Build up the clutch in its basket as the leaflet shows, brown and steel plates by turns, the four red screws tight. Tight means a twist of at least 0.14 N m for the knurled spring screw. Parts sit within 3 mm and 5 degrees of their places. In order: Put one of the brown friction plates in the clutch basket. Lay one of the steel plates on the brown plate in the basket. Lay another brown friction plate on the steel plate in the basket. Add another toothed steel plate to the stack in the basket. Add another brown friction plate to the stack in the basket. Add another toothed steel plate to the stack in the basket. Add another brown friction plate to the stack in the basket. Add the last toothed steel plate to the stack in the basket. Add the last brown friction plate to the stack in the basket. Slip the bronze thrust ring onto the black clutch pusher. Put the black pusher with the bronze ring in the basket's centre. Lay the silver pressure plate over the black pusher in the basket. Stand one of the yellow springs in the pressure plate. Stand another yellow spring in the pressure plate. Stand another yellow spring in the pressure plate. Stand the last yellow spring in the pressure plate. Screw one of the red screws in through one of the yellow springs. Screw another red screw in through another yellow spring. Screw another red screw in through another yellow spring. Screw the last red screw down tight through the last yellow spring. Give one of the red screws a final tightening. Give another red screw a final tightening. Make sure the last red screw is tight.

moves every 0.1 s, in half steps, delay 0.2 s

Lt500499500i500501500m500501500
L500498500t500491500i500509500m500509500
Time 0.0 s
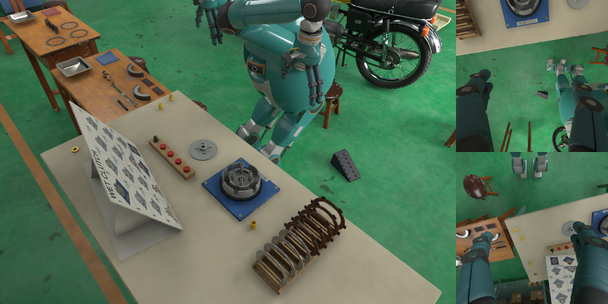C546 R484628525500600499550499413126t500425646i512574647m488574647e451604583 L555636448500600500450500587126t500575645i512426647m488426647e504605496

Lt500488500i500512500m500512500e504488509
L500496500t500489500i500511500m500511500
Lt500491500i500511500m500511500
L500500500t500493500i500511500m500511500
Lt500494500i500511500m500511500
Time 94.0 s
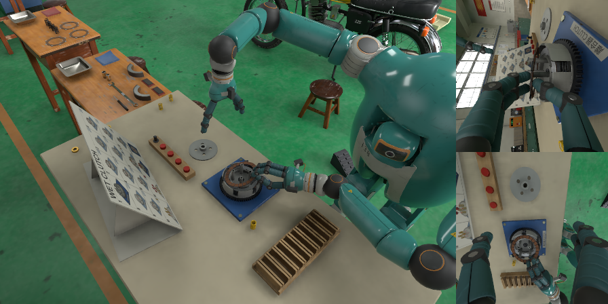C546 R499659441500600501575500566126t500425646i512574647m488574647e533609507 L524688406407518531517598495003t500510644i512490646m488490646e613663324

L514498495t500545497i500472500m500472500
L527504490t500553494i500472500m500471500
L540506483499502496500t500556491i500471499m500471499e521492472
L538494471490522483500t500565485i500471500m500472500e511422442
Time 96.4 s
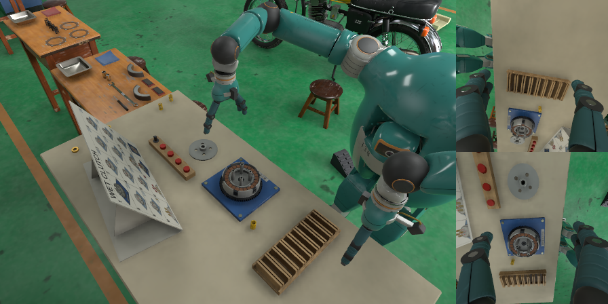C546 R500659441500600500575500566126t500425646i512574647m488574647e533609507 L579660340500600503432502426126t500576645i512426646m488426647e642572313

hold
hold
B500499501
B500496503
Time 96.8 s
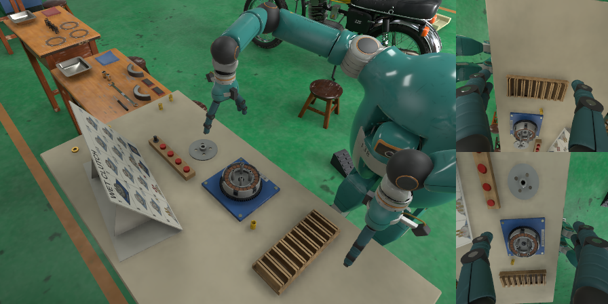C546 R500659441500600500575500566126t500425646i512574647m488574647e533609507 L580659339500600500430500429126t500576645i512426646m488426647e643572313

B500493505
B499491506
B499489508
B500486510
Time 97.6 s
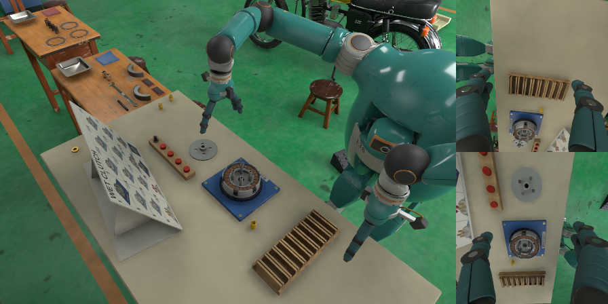C546 R496659442500600500573500569126t500425646i512574647m488574647e527609509 L580659343500600500433500426126t500576645i512426646m488426647e643572319

B499475519
B499473520
B499471521
B500469523
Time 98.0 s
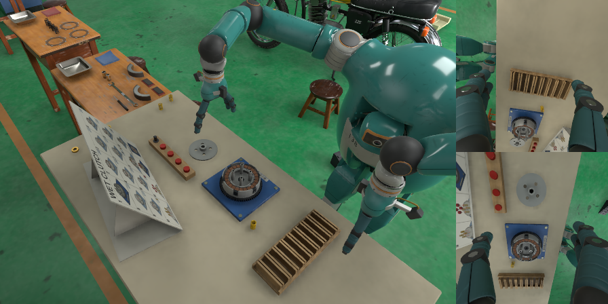C546 R491659443500600500569500572126t500425646i512574647m488574647e518609511 L580659348500600500437500423126t500576645i512426646m488426647e644572327

B500467525
B499466526
B499465526
B499463527
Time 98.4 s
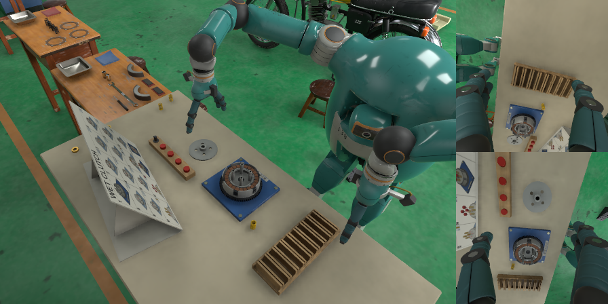C546 R484659443500600500564500577126t500425646i512574647m488574647e506609514 L579659355500600500442500419126t500576645i512426646m488426647e644572339

B499462528
B499461529
B499461530
B499460530
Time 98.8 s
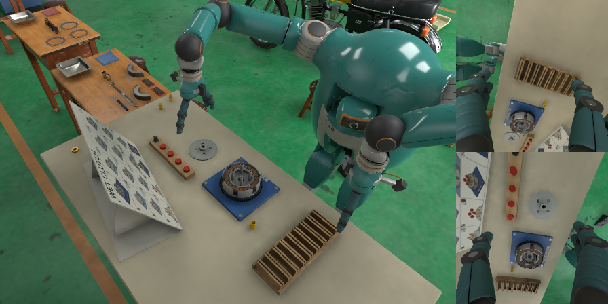C546 R475659444500600500558500582126t500425646i512574647m488574647e492609516 L577659364500600500449500414126t500576645i512426646m488426647e644572353

B499460530
B499459530
B499459531
B500459531
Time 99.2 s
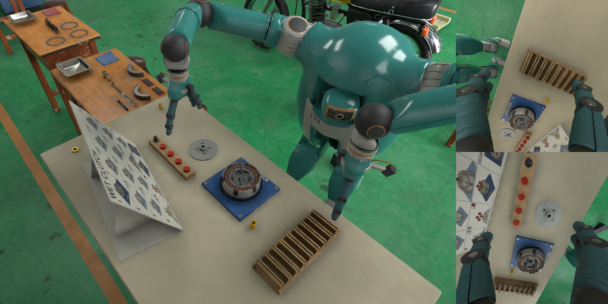C546 R466659443500600500550500587126t500425646i512574647m488574647e476609516 L574659372500600500457500410126t500576645i512426646m488426647e642572367

B500460530
B499460529
B499461529
B499461529
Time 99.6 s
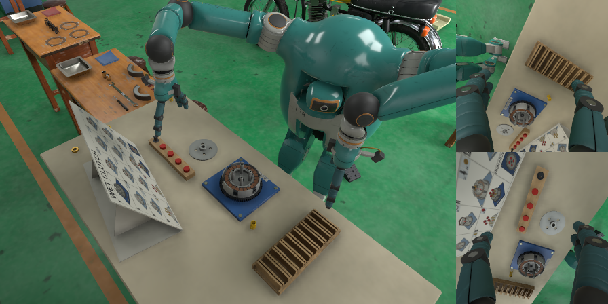C546 R456659442500600500542500591126t500425646i512574647m488574647e459609515 L571659381500600500465500406126t500576645i512426646m488426647e639572382

B499462529
B499463528
B499465527
B499466525
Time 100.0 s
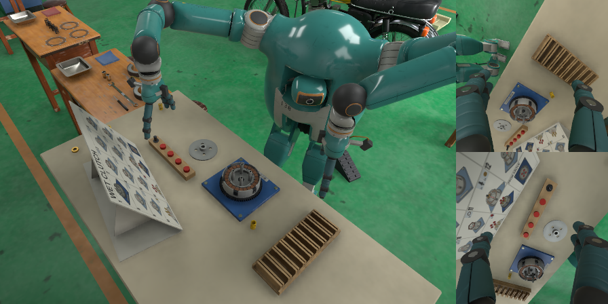C546 R447659440500600500534500594126t500425646i512574647m488574647e444609513 L566659389500600500473500404126t500576645i512426646m488426647e634572396

B499467524
B499469523
B499471522
B499472521
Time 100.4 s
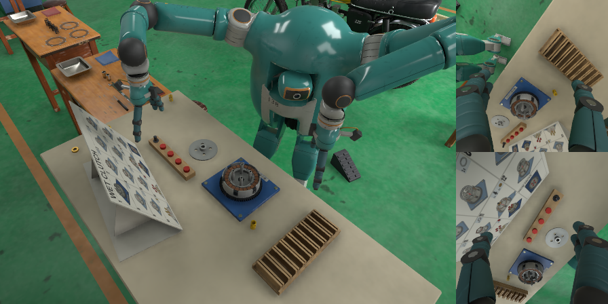C546 R440659437500600500526500596126t500425646i512574647m488574647e431609510 L562659396500600500481500402126t500576645i512426646m488426647e629572408

B500474519
B500477517
B499479516
B499481515
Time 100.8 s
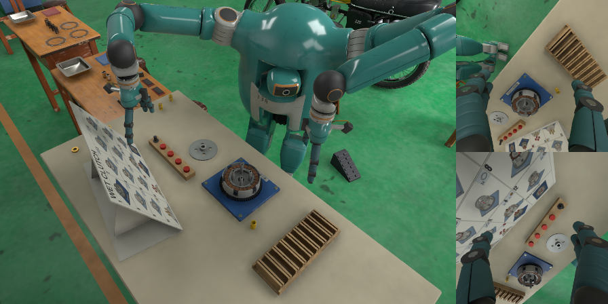C546 R433659435500600500520500598126t500425646i512574647m488574647e420609507 L559659401500600500487500401126t500576645i512426646m488426647e625572418

B499483513
B499486510
B500488508
B500491507
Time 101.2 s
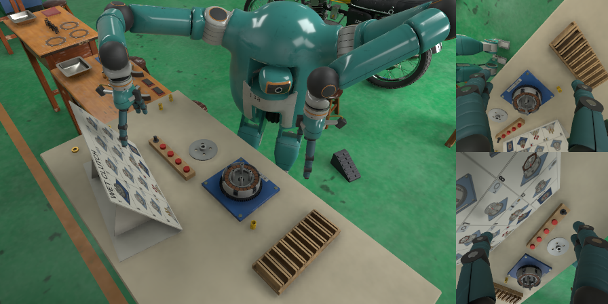C546 R429659433500600500516500599126t500425646i512574647m488574647e413609504 L556659405500600500491500400126t500576645i512426646m488426647e621572424

B500494505
B500496503
hold
hold
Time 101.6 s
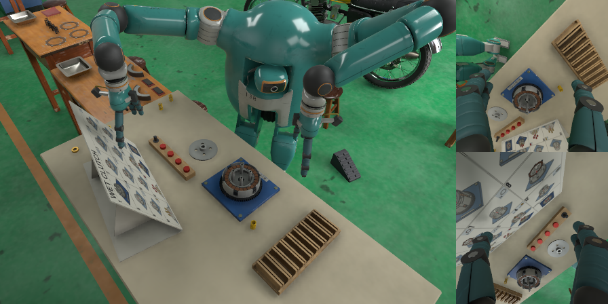C546 R427660431500600500514500599126t500425646i512574647m488574647e409609503 L554659406500600500494500400126t500576645i512426646m488426647e619572427

hold
hold
hold
hold
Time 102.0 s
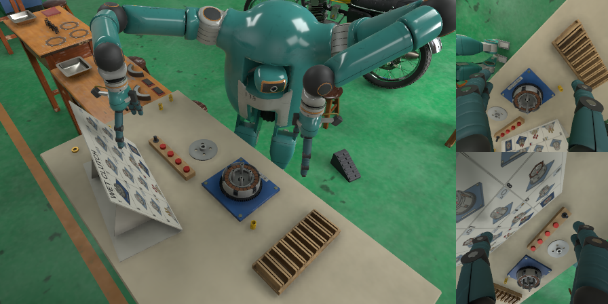C546 R427659431500600500514500599126t500425646i512574647m488574647e409609503 L554659406500600500494500400126t500576645i512426646m488426647e619572427

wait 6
R500496500t500501500i500499500m500499500
R498480501500504500500t500509500i500491500m500491500
R495460504500508500500t500512500i500488500m500488500
R483440518500516500500t500511500i500489500m500489500
R469430536500522500500t500508499i500490499m500490499
